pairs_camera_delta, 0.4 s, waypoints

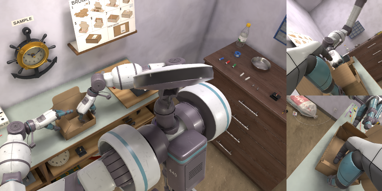R -337 135 1648, -5 63 77, -75 49 -45, 26, tips 21 25 153, 23 87 153, 9 55 78. L -437 136 1513, 46 15 88, -60 78 18, 73, tips 21 4 154, 21 -123 155, 9 -55 93. Base. Camera 1367, 11 -67 -74

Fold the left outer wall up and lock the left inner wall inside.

R: position x=+2 y=+11 z=+13 rotation rx=+1.0 ry=+1.1 rz=-1.2 grip=-15 thumb thumb_x=+1 thumb_y=+16 thumb_z=-2 index index_x=+1 index_y=-7 index_z=+0 middle middle_x=+0 middle_y=+0 middle_z=+0 | L: position x=-45 y=+19 z=-34 rotation rx=-4.8 ry=-4.4 rz=+3.3 grip=-2 thumb thumb_x=+0 thumb_y=+4 thumb_z=-1 index index_x=+0 index_y=+14 index_z=+0 middle middle_x=+0 middle_y=+1 middle_z=+0 | base forward=+0 left=+0 turn_left=+0.0
